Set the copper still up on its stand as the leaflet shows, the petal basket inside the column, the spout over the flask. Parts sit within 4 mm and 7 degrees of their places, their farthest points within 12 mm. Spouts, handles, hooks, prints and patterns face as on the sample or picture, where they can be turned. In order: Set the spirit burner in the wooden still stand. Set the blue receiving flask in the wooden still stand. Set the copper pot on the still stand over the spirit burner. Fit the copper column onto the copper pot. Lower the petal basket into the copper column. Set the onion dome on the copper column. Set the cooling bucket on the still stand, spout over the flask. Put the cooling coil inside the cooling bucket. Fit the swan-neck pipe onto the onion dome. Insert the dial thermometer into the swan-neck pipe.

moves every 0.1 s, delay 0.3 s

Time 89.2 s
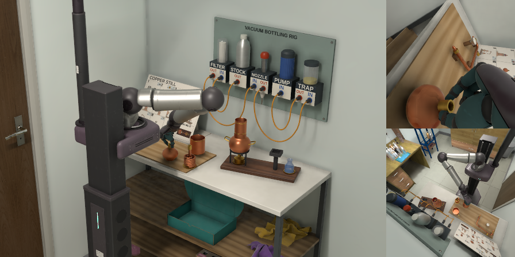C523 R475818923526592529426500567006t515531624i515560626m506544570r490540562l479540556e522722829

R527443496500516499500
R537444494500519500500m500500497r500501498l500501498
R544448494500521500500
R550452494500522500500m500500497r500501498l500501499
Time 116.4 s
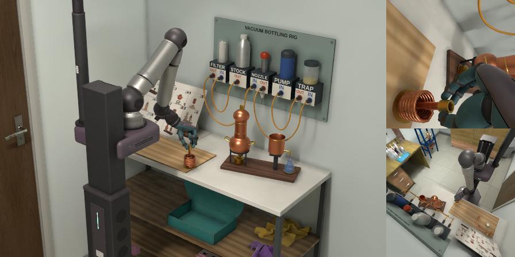C523 R500811905524591467580500560016t515529625i524560626m506559625r490540567l479539560e483677894

Rt501513497m500498498l501500497
Rm500496498r500500497l501501497
R500495499i499494498r500500497l501501497
R500487499t501510497r500500497
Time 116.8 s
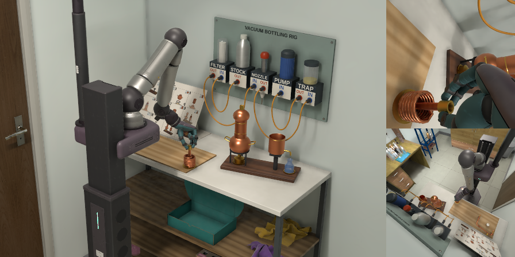C523 R500812905524591467580500560013t515530624i524559625m506559625r490540565l478539558e483677895

R502473498500498500500r500500497l500500498
R505459497500495500500
R514448494500490500500t501511497r500501497l500500498
R525445489500485500500t501512497i498493498m499495498l500501498
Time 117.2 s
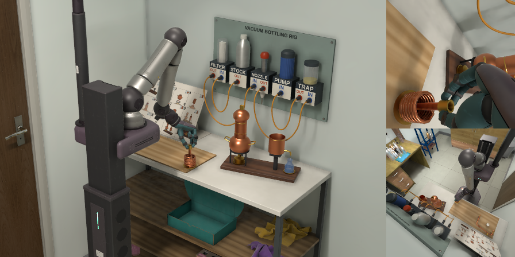C523 R500809905524591467580500560013t515531624i524559625m507559625r490540561l479540555e481673892

R537447485500481500500t501514496m499494498r500501498l500501498
R546452481500478500500i498492498r500501498
R547461480500479500500m500494497l500501499
R542471481500483500500r499501499
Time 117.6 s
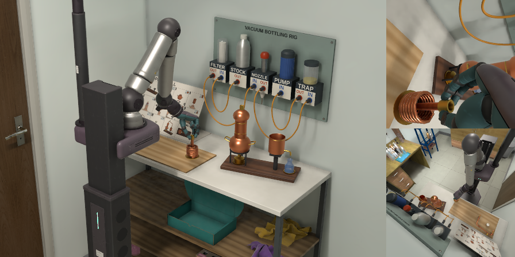C523 R505793904528591471572500569013t515531624i524559625m506559625r490541558l478541552e473657874

R534480484500486500500r499501499
R530484487500488500500e511499457
R529486488500488500500e518503448
R531485487500488499500e521508440
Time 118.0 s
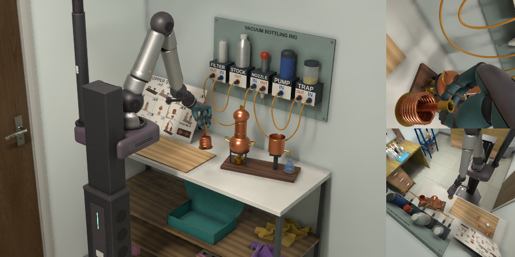C523 R519782899533592477556500583012t515531624i524559626m506558625r490542556l478542551e470651860

R535484486500487499500e520511438
R537483486501487499500e517514441
R544481485501484500500
R553478484501481500500
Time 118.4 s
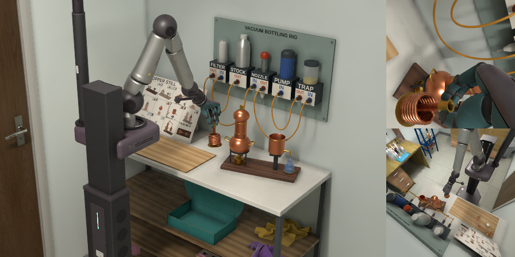C523 R529777895536592481544501590012t515531624i524559626m506558625r489542556l478542551e475652844

R561476484501479500500
R565475485501477499500e520520477
R566475489500477499500e524518496
R566476494501477499500e528518511
